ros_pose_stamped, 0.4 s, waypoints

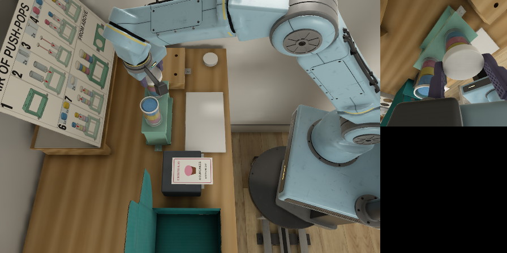R 638 73 205, 0 -3 -100, -36 -93 3, 53. Base. Camera 393 413 813, 14 -37 -92, -96 -30 -2
pose: {position: {x: 0.6379, y: 0.0735, z: 0.2049}, orientation: {x: 0.982, y: -0.186, z: 0.005, w: 0.017}}
gripper: {position: 0.0530}
base: {forward: 0.0000, left: 0.0000, turn_left: 0.000}

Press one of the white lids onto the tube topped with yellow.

pose: {position: {x: 0.6384, y: 0.0737, z: 0.2070}, orientation: {x: 0.982, y: -0.186, z: 0.000, w: 0.012}}
gripper: {position: 0.0423}
base: {forward: 0.0000, left: 0.0002, turn_left: 0.000}
